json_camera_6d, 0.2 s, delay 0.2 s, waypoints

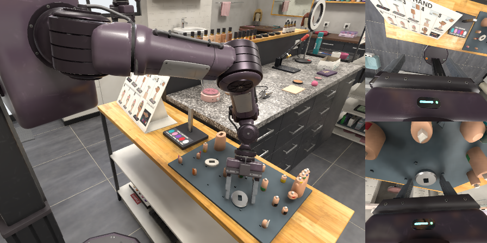R 187 247 710, -13 99 -4, 98 12 -18, 70. L -246 -361 927, -1 86 50, 71 36 -60, 110. Base. Camera 1437, 1 -86 -51
{"right": {"position": [0.187, 0.247, 0.710], "rotation": [0.177, 0.059, 0.982, 0.976, 0.118, -0.183], "gripper": 0.070}, "left": {"position": [-0.246, -0.361, 0.927], "rotation": [0.703, -0.354, 0.617, 0.711, 0.360, -0.604], "gripper": 0.110}, "base": [0.000, 0.000, 0.000]}

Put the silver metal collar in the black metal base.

{"right": {"position": [0.188, 0.247, 0.710], "rotation": [0.178, 0.058, 0.982, 0.976, 0.117, -0.183], "gripper": 0.045}, "left": {"position": [-0.245, -0.361, 0.928], "rotation": [0.703, -0.355, 0.617, 0.711, 0.360, -0.604], "gripper": 0.110}, "base": [0.000, 0.000, 0.000]}
